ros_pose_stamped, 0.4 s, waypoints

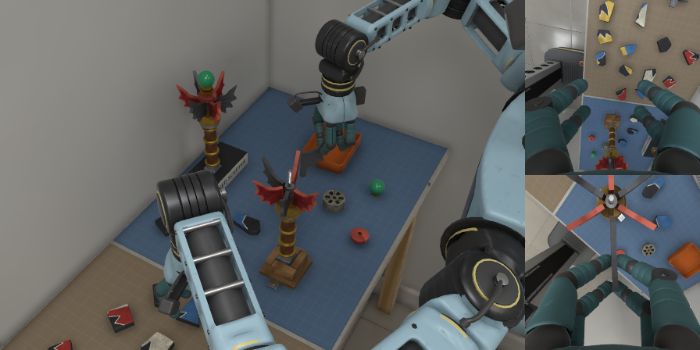R 404 -112 353, 0 -1 -100, 70 -71 1, 1, tips 19 -7 131, 19 10 131, -19 6 130, -19 -6 130. L 403 331 370, 0 0 -100, 99 15 0, 56, tips 18 36 131, 19 -36 131, -19 -36 131, -19 36 131. Base. Camera 75 723 1107, 37 -63 -68, -87 -50 0
right_pose: {position: {x: 0.4045, y: -0.1121, z: 0.3527}, orientation: {x: 0.925, y: 0.379, z: -0.004, w: 0.004}}
right_gripper: {position: 0.0006}
right_thumb: {thumb_x: 0.0186, thumb_y: -0.0066, thumb_z: 0.1307}
right_index: {index_x: 0.0186, index_y: 0.0102, index_z: 0.1309}
right_middle: {middle_x: -0.0186, middle_y: 0.0055, middle_z: 0.1300}
right_ring: {ring_x: -0.0186, ring_y: -0.0058, ring_z: 0.1299}
left_pose: {position: {x: 0.4027, y: 0.3309, z: 0.3701}, orientation: {x: 0.651, y: 0.759, z: -0.001, w: 0.001}}
left_gripper: {position: 0.0559}
left_thumb: {thumb_x: 0.0183, thumb_y: 0.0360, thumb_z: 0.1308}
left_index: {index_x: 0.0186, index_y: -0.0360, index_z: 0.1313}
left_middle: {middle_x: -0.0186, middle_y: -0.0360, middle_z: 0.1309}
left_ring: {ring_x: -0.0186, ring_y: 0.0361, ring_z: 0.1311}
base: {forward: 0.0000, left: 0.0000, turn_left: 0.000}

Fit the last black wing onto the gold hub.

right_pose: {position: {x: 0.4087, y: -0.1078, z: 0.3050}, orientation: {x: 0.925, y: 0.380, z: -0.001, w: 0.001}}
right_gripper: {position: 0.0000}
right_thumb: {thumb_x: 0.0186, thumb_y: 0.0019, thumb_z: 0.1269}
right_index: {index_x: 0.0186, index_y: -0.0031, index_z: 0.1251}
right_middle: {middle_x: -0.0186, middle_y: -0.0052, middle_z: 0.1245}
right_ring: {ring_x: -0.0186, ring_y: 0.0040, ring_z: 0.1251}
left_pose: {position: {x: 0.4028, y: 0.3294, z: 0.3706}, orientation: {x: 0.651, y: 0.759, z: -0.002, w: -0.001}}
left_gripper: {position: 0.0561}
left_thumb: {thumb_x: 0.0183, thumb_y: 0.0368, thumb_z: 0.1307}
left_index: {index_x: 0.0186, index_y: -0.0368, index_z: 0.1308}
left_middle: {middle_x: -0.0186, middle_y: -0.0352, middle_z: 0.1310}
left_ring: {ring_x: -0.0186, ring_y: 0.0353, ring_z: 0.1313}
base: {forward: 0.0005, left: -0.0001, turn_left: 0.000}
